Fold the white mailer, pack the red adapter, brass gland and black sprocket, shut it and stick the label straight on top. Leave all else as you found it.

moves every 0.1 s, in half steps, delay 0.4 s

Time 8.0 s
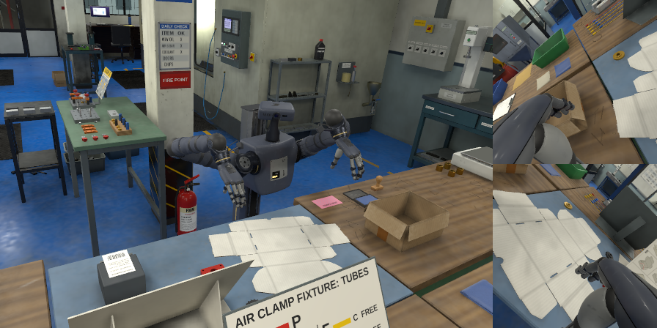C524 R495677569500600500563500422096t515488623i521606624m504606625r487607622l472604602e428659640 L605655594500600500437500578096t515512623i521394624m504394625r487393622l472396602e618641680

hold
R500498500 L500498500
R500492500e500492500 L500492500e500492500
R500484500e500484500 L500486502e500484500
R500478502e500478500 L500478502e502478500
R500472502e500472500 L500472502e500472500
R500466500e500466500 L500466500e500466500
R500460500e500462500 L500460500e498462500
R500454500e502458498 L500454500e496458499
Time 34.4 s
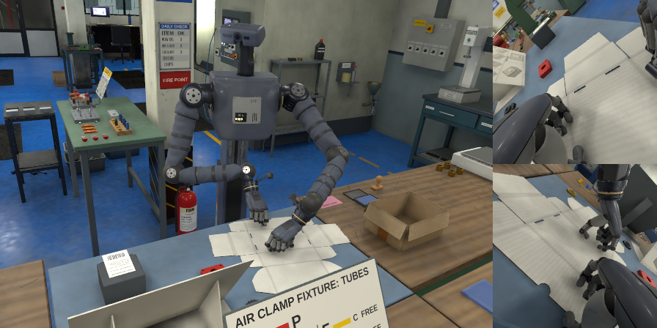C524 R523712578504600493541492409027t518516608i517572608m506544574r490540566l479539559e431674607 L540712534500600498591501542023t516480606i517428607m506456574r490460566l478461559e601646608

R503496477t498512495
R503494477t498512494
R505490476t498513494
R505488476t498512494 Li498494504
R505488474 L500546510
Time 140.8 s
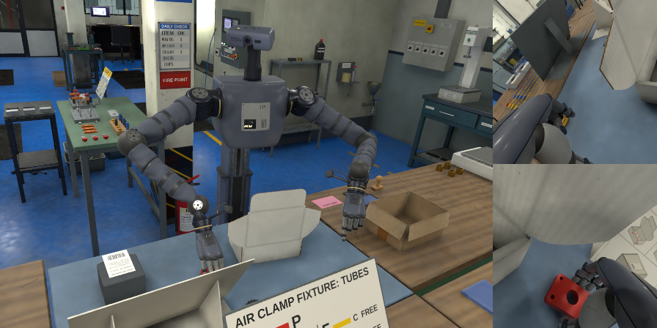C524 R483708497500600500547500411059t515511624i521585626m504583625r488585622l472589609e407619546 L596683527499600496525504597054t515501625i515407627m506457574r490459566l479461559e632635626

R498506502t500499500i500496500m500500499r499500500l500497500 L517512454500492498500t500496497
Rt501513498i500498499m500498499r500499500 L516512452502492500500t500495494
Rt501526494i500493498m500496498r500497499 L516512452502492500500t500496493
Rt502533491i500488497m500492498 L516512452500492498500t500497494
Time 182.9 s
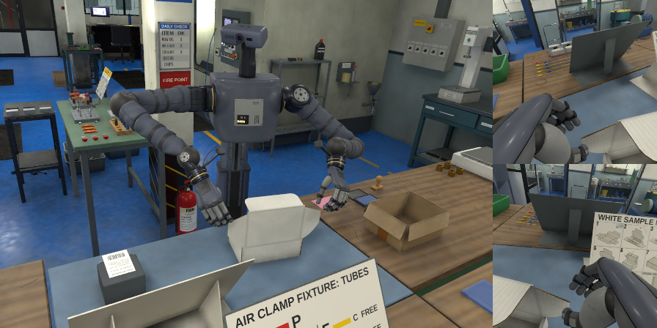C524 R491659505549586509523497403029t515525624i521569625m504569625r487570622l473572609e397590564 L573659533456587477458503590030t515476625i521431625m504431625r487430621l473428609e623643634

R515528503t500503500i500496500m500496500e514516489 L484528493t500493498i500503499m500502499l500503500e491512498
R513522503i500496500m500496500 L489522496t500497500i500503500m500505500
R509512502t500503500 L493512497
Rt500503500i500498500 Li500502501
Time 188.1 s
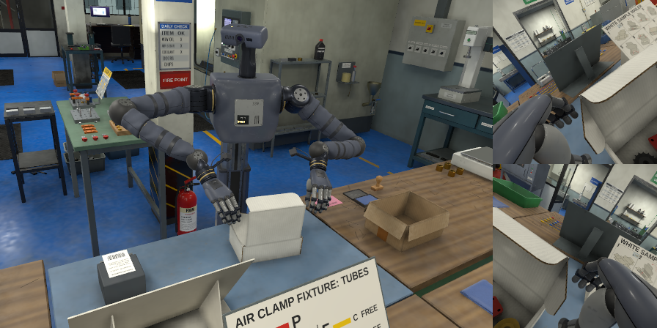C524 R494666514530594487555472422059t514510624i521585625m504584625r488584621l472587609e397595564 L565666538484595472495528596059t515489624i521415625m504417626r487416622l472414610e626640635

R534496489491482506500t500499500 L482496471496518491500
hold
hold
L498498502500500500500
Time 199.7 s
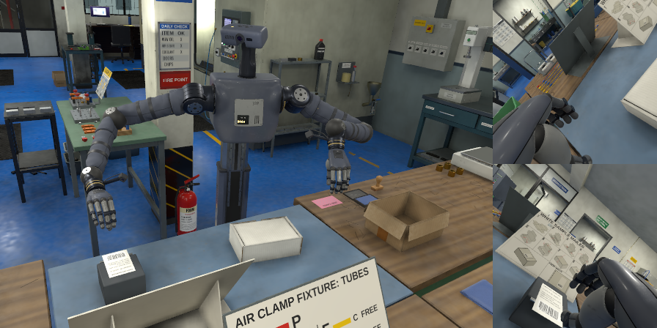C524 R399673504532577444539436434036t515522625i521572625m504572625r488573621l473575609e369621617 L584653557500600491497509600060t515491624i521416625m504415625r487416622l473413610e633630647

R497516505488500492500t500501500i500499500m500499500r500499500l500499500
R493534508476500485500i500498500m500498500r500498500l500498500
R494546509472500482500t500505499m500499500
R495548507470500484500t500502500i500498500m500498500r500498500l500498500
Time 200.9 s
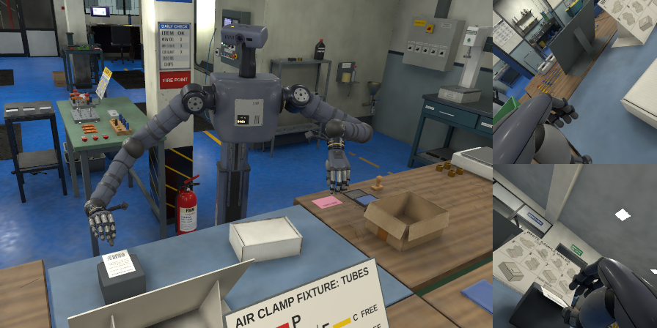C524 R399689502546541421521409465027t515527624i521569625m504568625r488568621l473571609e393657609 L584654557500600491497509600060t515491624i521416625m504415625r487416622l473413610e633630646

R509498484
L500500500
hold
Rt500505500i500497500m500496500r500496500l500496500
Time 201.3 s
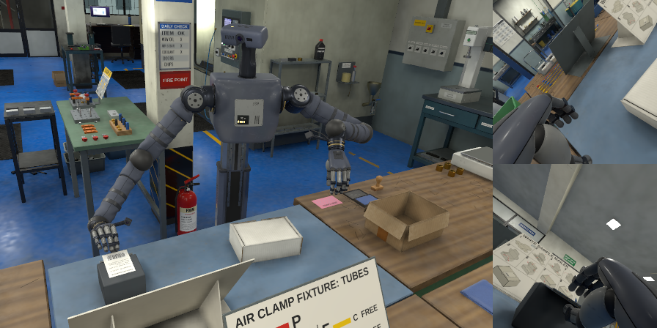C524 R404692495547534419517406471023t515530624i521567625m504567625r488568621l473570609e399659600 L584654557500600491497509600060t515491624i521416625m504415625r487416622l473413610e633630647

Ri500496500l500495500
Rt500506500i500496500m500496500r500495500l500495500
Rt500505500i500496500m500495500r500495500l500495500
Rt500505500i500496500r500495500l500495500
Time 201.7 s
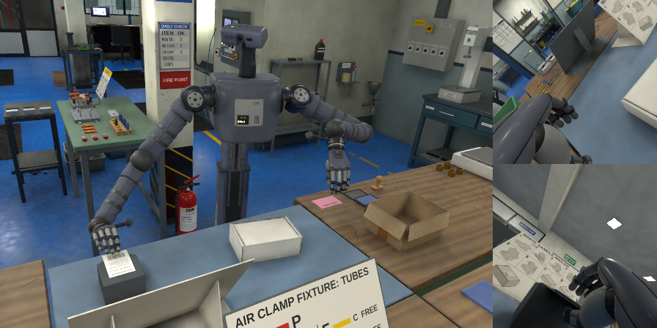C524 R404692493547534419517406470026t515527625i521568625m504567625r488568621l473570609e400659599 L584654557500600491497509600060t515491624i521416625m504415625r487416622l473413610e633630647

Rt500505500i500496500m500495500r500495500l500495500
Rt500505500i500495500m500495500r500495500l500495500
Rt500505500i500495500m500495500r500495500l500495500
Rt500505500i500495500m500495500r500495500l500495500
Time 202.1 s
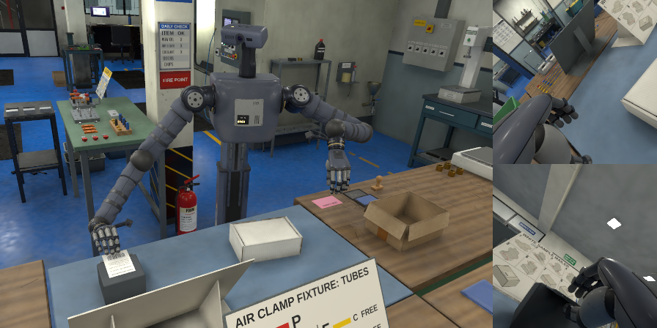C524 R404692493547534419517406470014t515533625i521563625m504561625r488562622l473564609e400659599 L584654557500600491497509600060t515491624i521416625m504415625r487416622l473413610e633630647

Rt500505500i500495500m500495500r500495500l500495500
R500498502i500495500m500499500
R497488505t500504498i500499499m500499499r500496500l500496500
R494478509t501510496i499497498m500498498r500499499
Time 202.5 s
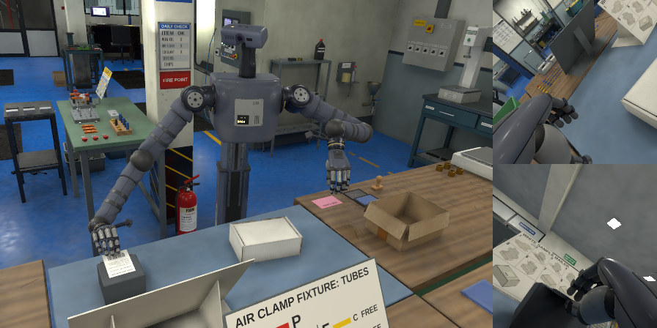C524 R404692493547534419517406470002t515539625i521557625m504555625r488556622l473557609e400659599 L584654557500600491497509600060t515491624i521416625m504415625r487416622l473413610e633630647

R491468516t501515494i499495497m500496498r500498499
R490460519t502515494i499493497r500498499
R491452516r500499500
R492444512t502513495
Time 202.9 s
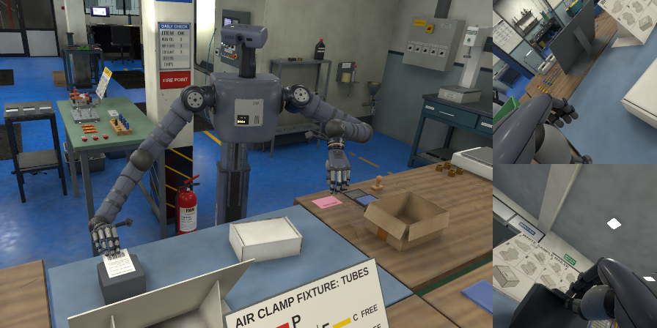C524 R404690494547534419517406470000t515540625i521554626m504554625r488551622l473552609e397658602 L584654557500600491497509600060t515491624i521416625m504415625r487416622l473413610e633630647

R494432509i500492497m500496498r500499500
R496428509t501512496
R497454507
R498484502
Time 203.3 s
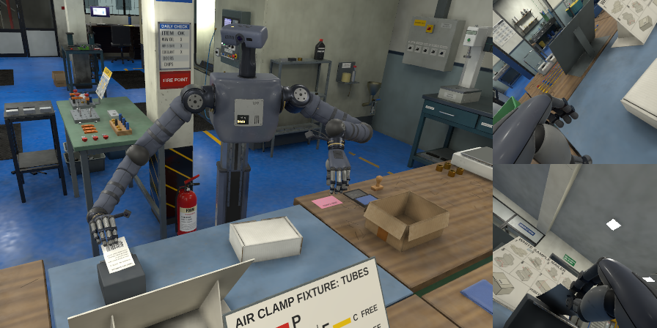C524 R402681497547535419517406470000t515543624i521555625m504554625r488550621l473551609e390655611 L584654557500600491497509600060t515491624i521416625m504415625r487416622l473413610e633630647

hold
hold
hold
hold
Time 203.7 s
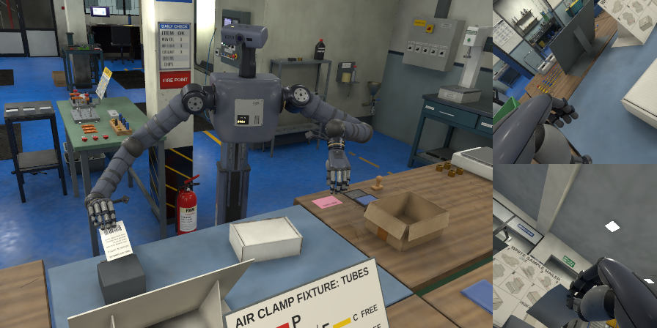C524 R401670499547535419518406470000t515543624i521554625m503554625r488549621l473551609e386651616 L584654558500600491497509600060t515491624i521416625m504415625r487416622l473413610e633630647

Re509510502
Re521524504
Re529532502
Re531534502
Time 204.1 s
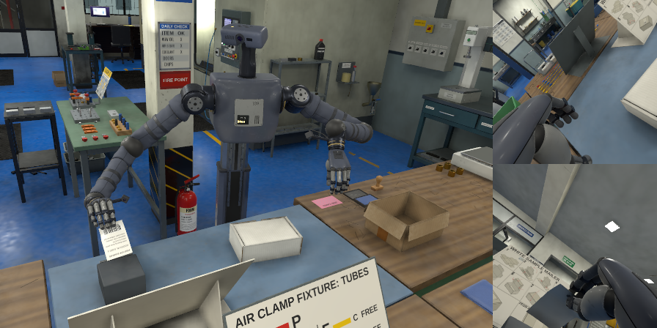C524 R401670499547534419517406470000t515543624i521554625m503554625r488549621l473551609e386651616 L584654557500600491497509600060t515491624i521416625m504415625r487416622l473413610e633630647

Re533532499
Re534530497
R502498502e536530496
R533494511507502503500e524524528
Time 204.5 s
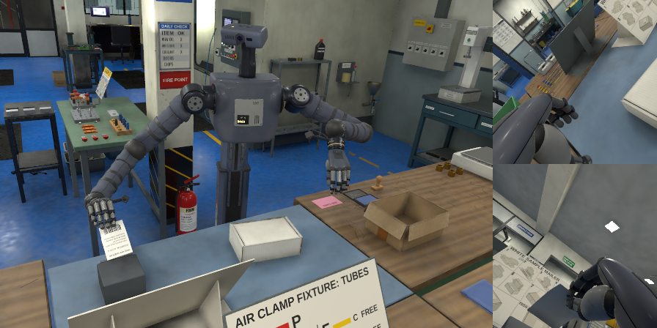C524 R401670499547534419517406470000t515543624i521554625m503554625r488549621l473551609e391657616 L584654557500600491497509600060t515491624i521416625m504415625r487416622l473413610e633630647

R575486525513502505500e505512562
R598484536518504508500e491498573
R602482538518504508500e481488565
R600486536518502508500e474478549
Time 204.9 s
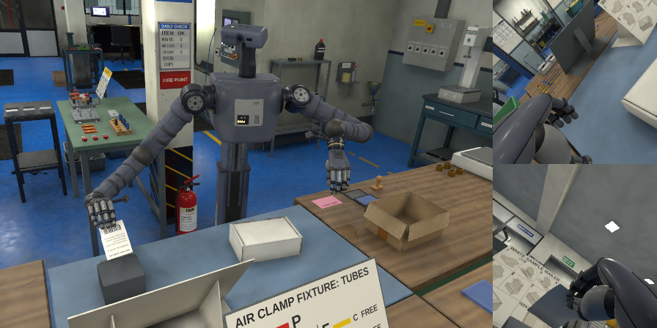C524 R402670499547535419517406470000t515543624i521554625m503554625r488549621l473551609e398663618 L584654557500600491497509600060t515491624i521416625m504415625r487416622l473413610e633630647

R599488534518502508500
R601488532518504508500
R601490534518504508500
R602492536518504508500
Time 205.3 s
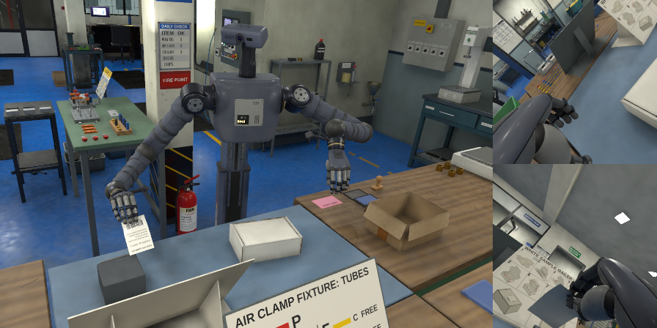C524 R425666508542550424523414455000t515543624i521554625m503554625r488549621l473551609e394661632 L584654558500600491497509600060t515491624i521416625m504415625r487416622l473413610e633630647

R601494534518502508500
R599496534516502507500
R595498535511504506500
R596502537498504502500e535544474
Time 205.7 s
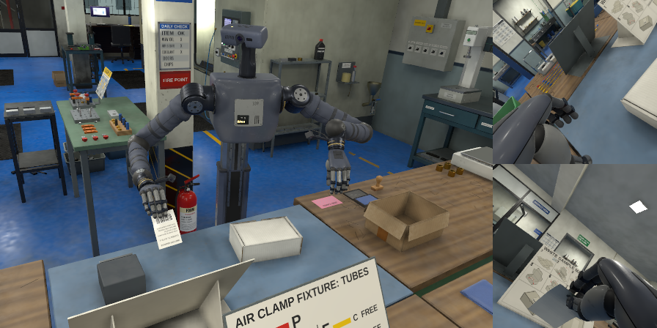C524 R444665514536561430526421444000t515543624i521554625m503554625r488549621l473551609e383650631 L584654557500600491497509600060t515491624i521416625m504415625r487416622l473413610e633630647

R598504538485504497500e572588513
R600506538478504494500
R598508538478502494500
R598512538478502494500e625586568
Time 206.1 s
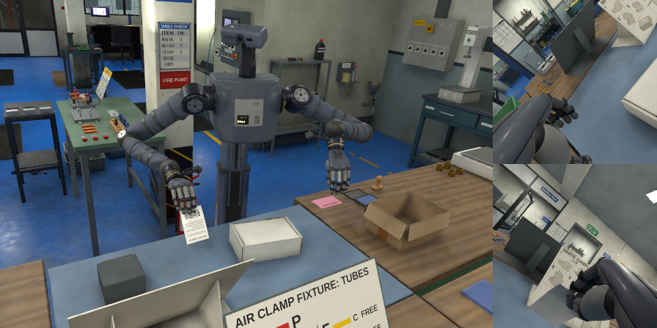C524 R466665522531569435528428437000t515543624i521554625m503554625r488549621l473551609e383649620 L584654557500600491497509600060t515491624i521416625m504415625r487416622l473413610e633630647

R598514538478504494500e629568569
R598516536478504494500e614546554
R595516535478502494500e578528518
R593518535478502494500e555518488
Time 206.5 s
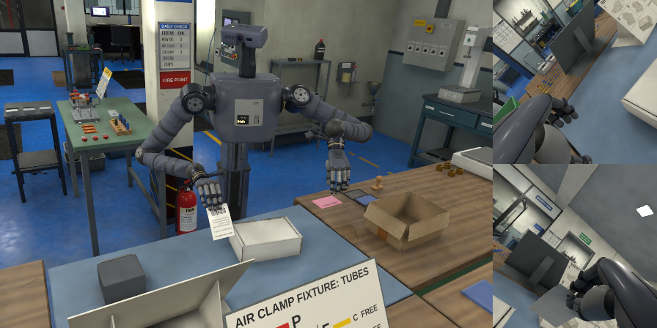C524 R487666530532557425524418448000t515543624i521554625m503554625r488549621l473551609e408670631 L584654557500600491497509600060t515491624i521416625m504415625r487416622l473413610e633630647

R593518535478504494500
R567510527483502496500
R529502510
Rt501511496m501495498
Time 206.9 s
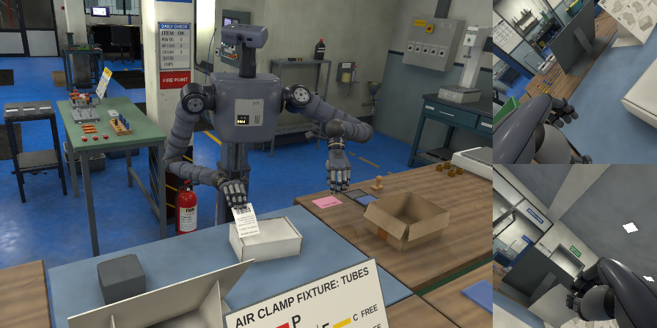C524 R509669538532543416519410461000t515543624i521554625m503554625r488549621l473551609e427678637 L584654558500600491497509600060t515491624i521416625m504415625r487416622l473413610e633630647

hold
hold
hold
hold
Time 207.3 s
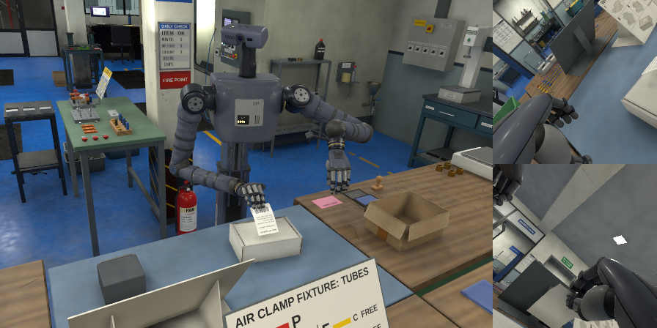C524 R521670542531534411516406470000t515543624i521554625m503554625r488549621l473551609e432679634 L585654557500600491497509600060t515491624i521416625m504415625r487416622l473413610e633630647

R498502500
hold
hold
hold
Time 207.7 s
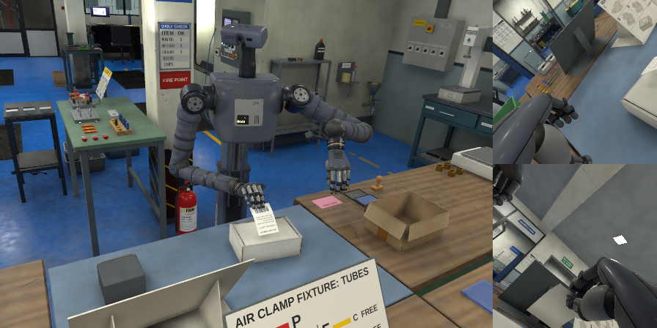C524 R520670542532534411516406469000t515543624i521554625m504554625r488549621l473551609e432679634 L584654557500600491497509600060t515491624i521416625m504415625r487416622l473413610e633630647

hold
R502518502498502502500t501515494i499490496m500494497r500499500
R502536502499506504500t503525487i499484493m500491495r500498499
R499542504506506507500t504530484i498482492m501490495r501497499e504502501
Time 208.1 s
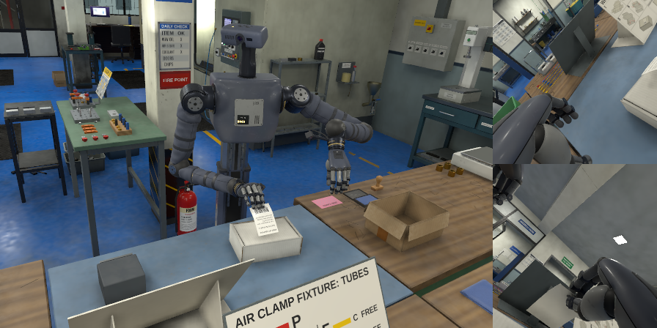C524 R520671542532534411516406469000t515543624i521554625m504554625r488549621l473551609e431679634 L584654557500600491497509600060t515491624i521416625m504415625r487416622l473413610e633630647

R498538509516504509500i498481491m501489494e499500504
R496536511525504511500e497498513
R494532511531502512500t503530484e500498518
R496526509533502511500e503500516
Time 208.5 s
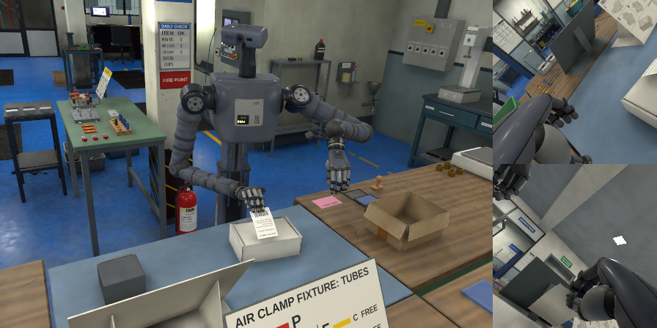C524 R520677542528536411518407468000t516544624i525553625m504554625r488547620l473551609e432679633 L584654557500600491497509600060t515491624i521416625m504415625r487416622l473413610e633630647

R499518504531502512500t505523489i501486494m501491495e507502503
R502510502520500508500t502508497i501495498m501497498e505500497
Rt500499500i500501500m500499500r500501500l500501500
Rt500498500i499502500m500501500r500502500l500503500
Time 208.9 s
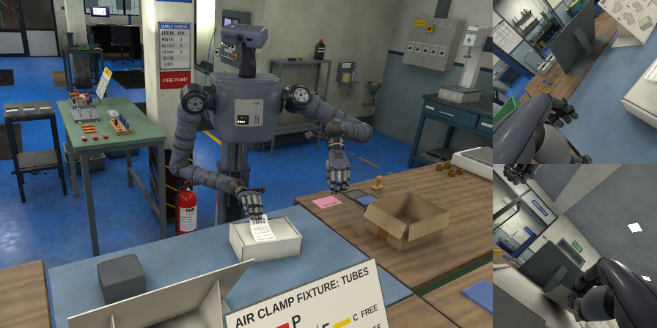C524 R519685545522556420524418449000t513544623i519553625m503554625r489546620l473551609e432679636 L584654557500600491497509600060t515491624i521416625m504415625r487416622l473413610e633630647

Rt500497500i499503500m500503500r500504500l500504500
R498500500t500496500i499504500m500504500r500504500l500505500
Rt500490500i500506500m500506500r500511501l500509500
Rt501489500i501504500m500503500r500509501l500509500
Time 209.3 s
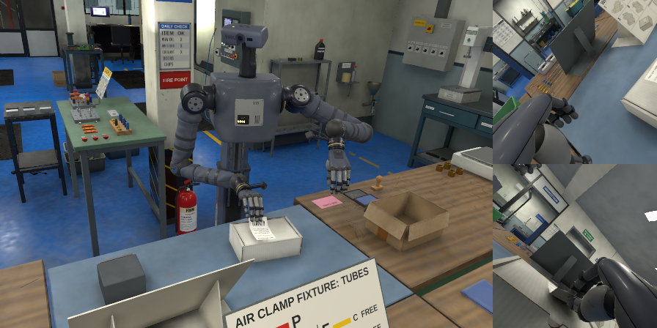C524 R519686546520564426527423442000t514543624i520555625m503556626r489548620l473552609e432679636 L584654557500600491497509600060t515491624i521416625m504415625r487416622l473413610e633630647

Rt501489501r499509501
Ri501501501
R500500498502500500500t501495501m500501500r499503500
R499496494516502501500t501498500e499502474
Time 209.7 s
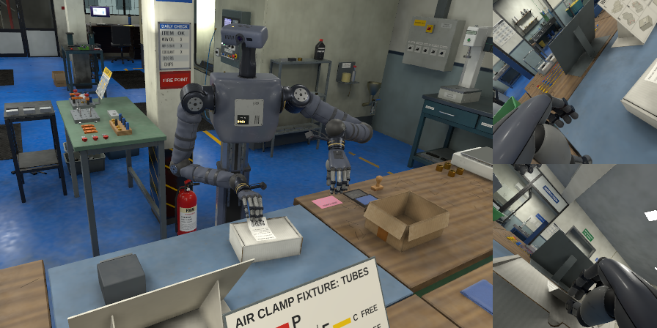C524 R519686546520564426527423442012t514534624i519560625m504561625r489557621l473561609e432679636 L584654557500600491497509600060t515491624i521416625m504415625r487416622l473413610e633630647

R500492490529504502500i501501500r500501500e506504460
R501494487535504503500t501500500e513504454
R502496489538504504500t500501500r500501500l500501500e512502442
R500496492538504506500e514500440
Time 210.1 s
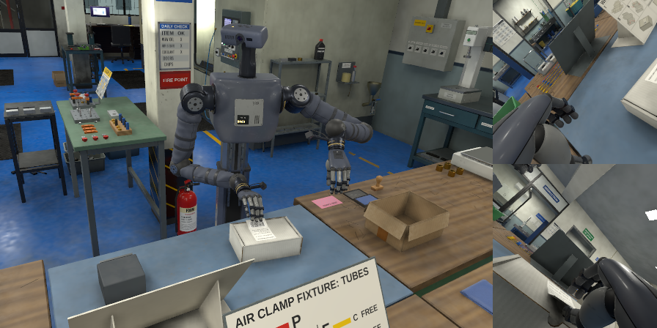C524 R519686545519567429527426438019t515528625i520561626m504562625r488562621l473564609e432679634 L584654557500600491497509600060t515491624i521416625m504415625r487416622l473413610e633630647

R500500492536502507500i500501500m500501500r500501500l500501500e518498441
R502502491537500509500t499501500e520494439
R503504493537498511500t498501500m500501500r500501500l500501500e515490427
R503506493535498511500i500501500r500501500e515486427
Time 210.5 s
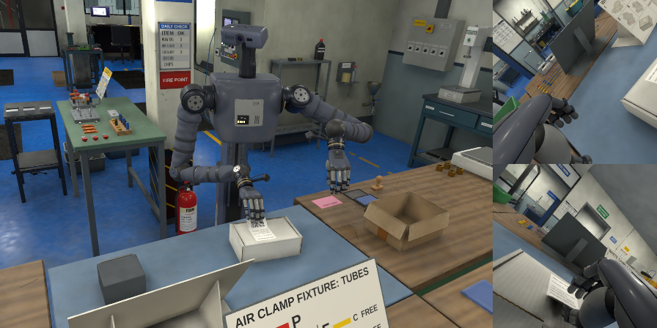C524 R519686544515585449526447419019t516528624i521562626m504562625r488563621l473565609e435680622 L584654557500600491497509600060t515491624i521416625m504415625r487416622l473413610e633630647

R503508493535498511500t499500500i500502500m500502500r500502500l500502500e515482427
R505508497535498511500t500499500e518480433
R506508501535498513500i500502500m500502500r500502500l500502500e519478435
R508506498535498513500e523476436
